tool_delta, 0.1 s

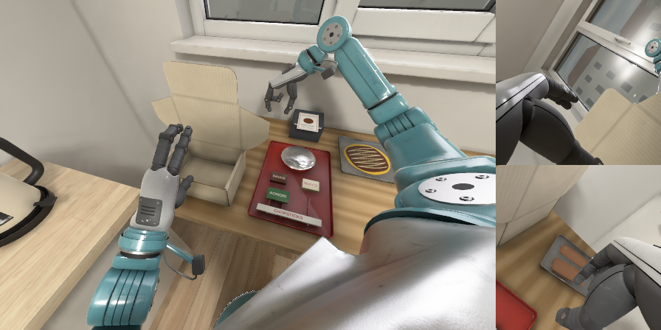R 100 287 499, 0 100 -1, -96 0 27, 24, tips 15 20 125, 15 74 126, 7 44 74. L -120 235 225, 10 20 97, -14 97 -18, 96, tips 15 12 123, 21 -106 124, 4 -106 125. Base. Head -34 49. Camera 445, 0 75 66, 100 0 0

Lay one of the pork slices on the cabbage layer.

R497514506500500500499t500500500i500500500m500500500 L500500500 B500500500
